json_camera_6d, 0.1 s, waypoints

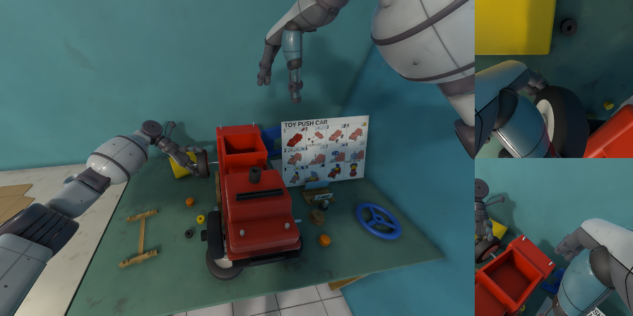R 102 -182 402, 0 75 66, -40 -60 69, 119, tips 21 -14 152, 30 130 154, 6 130 155. L -160 18 715, 93 24 -28, -1 -75 -66, 119, tips 21 11 152, 31 -134 150, 7 -135 154. Base. Head -9 41. Camera 1412, 0 -75 -66
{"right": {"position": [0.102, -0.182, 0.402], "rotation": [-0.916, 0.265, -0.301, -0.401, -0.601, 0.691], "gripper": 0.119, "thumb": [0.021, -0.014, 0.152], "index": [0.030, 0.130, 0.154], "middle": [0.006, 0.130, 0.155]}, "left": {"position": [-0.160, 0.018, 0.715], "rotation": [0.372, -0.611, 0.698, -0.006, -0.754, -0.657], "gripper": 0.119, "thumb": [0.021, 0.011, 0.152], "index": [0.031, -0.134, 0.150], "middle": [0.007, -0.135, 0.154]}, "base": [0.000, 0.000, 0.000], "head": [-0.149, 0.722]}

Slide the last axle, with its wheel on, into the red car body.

{"right": {"position": [0.102, -0.181, 0.401], "rotation": [-0.916, 0.265, -0.301, -0.401, -0.601, 0.691], "gripper": 0.106, "thumb": [0.021, -0.014, 0.152], "index": [0.024, 0.130, 0.153], "middle": [0.006, 0.083, 0.137]}, "left": {"position": [-0.161, 0.018, 0.715], "rotation": [0.369, -0.614, 0.698, -0.012, -0.754, -0.657], "gripper": 0.111, "thumb": [0.018, -0.011, 0.154], "index": [0.027, -0.107, 0.156], "middle": [0.008, -0.110, 0.156]}, "base": [0.000, 0.000, 0.000], "head": [-0.152, 0.720]}
